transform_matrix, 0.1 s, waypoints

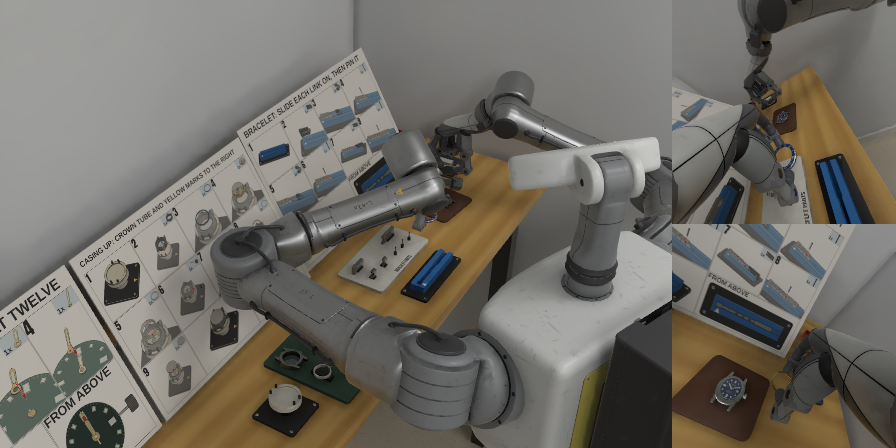R 682 -351 45, -2 13 -99, 98 20 1, 14, tips 16 29 122, 18 72 124, 7 47 74, -11 45 65. L 539 -157 83, 1 -1 -100, -59 81 -2, 23, tips 15 -22 122, 17 -75 123, 7 -48 68, -11 -47 60. Base. Camera -513 848 1120, 65 -49 -59, -60 -80 0
right matrix: -0.204 0.979 -0.017 0.682 0.971 0.204 0.126 -0.351 0.127 0.009 -0.992 0.045; gripper: 0.014; thumb: 0.016 0.029 0.122; index: 0.018 0.072 0.124; middle: 0.007 0.047 0.074; ring: -0.011 0.045 0.065
left matrix: -0.810 -0.586 0.013 0.539 -0.586 0.810 -0.015 -0.157 -0.002 -0.019 -1.000 0.083; gripper: 0.023; thumb: 0.015 -0.022 0.122; index: 0.017 -0.075 0.123; middle: 0.007 -0.048 0.068; ring: -0.011 -0.047 0.060
base: 0.000 0.000 0.000

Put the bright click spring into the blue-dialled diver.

right matrix: -0.322 0.946 -0.042 0.654 0.937 0.325 0.128 -0.332 0.134 0.002 -0.991 0.039; gripper: 0.000; thumb: 0.016 0.032 0.121; index: 0.018 0.069 0.123; ring: -0.011 0.044 0.066
left matrix: -0.810 -0.586 0.013 0.539 -0.586 0.810 -0.014 -0.157 -0.002 -0.020 -1.000 0.083; gripper: 0.008; thumb: 0.017 -0.031 0.121; index: 0.018 -0.067 0.121; middle: 0.007 -0.047 0.068
